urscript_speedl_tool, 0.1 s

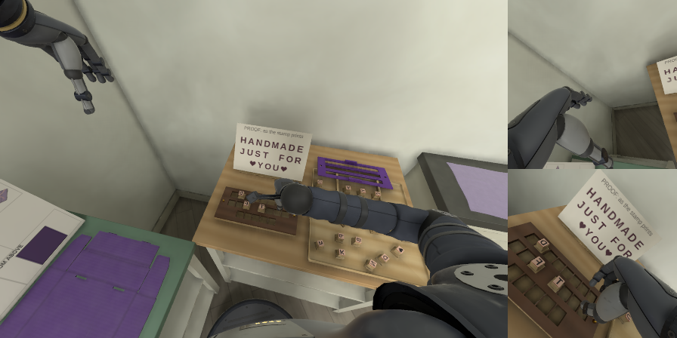R 85 582 340, 0 100 1, 1 -1 100, 16, tips 15 25 124, 15 69 125, 6 43 73, -10 42 63, -22 40 57. L -300 191 357, 0 100 0, 21 0 -98, 96, tips 15 12 123, 21 -106 124, 4 -106 125, -13 -107 122, -28 -104 102. Base. Camera 665, 0 77 64, 100 0 0

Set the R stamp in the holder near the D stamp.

speedl(in_tool([-0.279, -0.076, 0.001, 0.04, -0.01, -1.20]), a=5) # right
rq_move(212) # right
set_thumb([0.000, 0.000, 0.000]) # right
set_index([0.000, 0.000, 0.000]) # right
set_middle([0.000, 0.000, 0.000]) # right
set_ring([0.000, 0.000, 0.000]) # right
set_little([0.000, 0.000, 0.000]) # right
speedl(in_tool([0.000, 0.000, 0.000, 0.00, 0.00, 0.00]), a=5) # left
rq_move(0) # left
set_thumb([0.000, 0.000, 0.000]) # left
set_index([0.000, 0.000, 0.000]) # left
set_middle([0.000, 0.000, 0.000]) # left
set_ring([0.000, 0.000, 0.000]) # left
set_little([0.000, 0.000, 0.000]) # left
set_base([0.000, 0.000, 0.00])
